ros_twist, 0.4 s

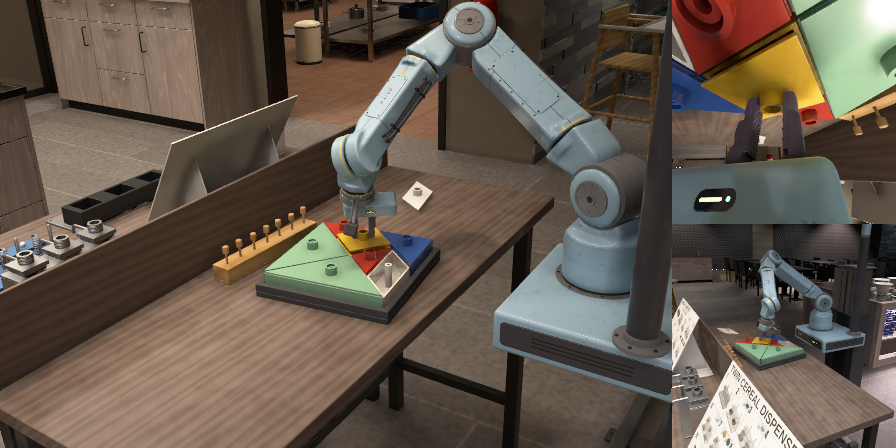R 525 122 876, 17 -22 -96, 79 62 0, 22. Base. Camera -274 1289 1530, 54 -74 -41, -82 -57 -4

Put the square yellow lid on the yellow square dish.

twist: {linear: {x: 0.000, y: 0.000, z: -0.017}, angular: {x: 0.00, y: 0.00, z: 0.00}}
gripper: {position: 0.000}
cmd_vel: {linear: {x: 0.000, y: 0.000}, angular: {z: 0.000}}
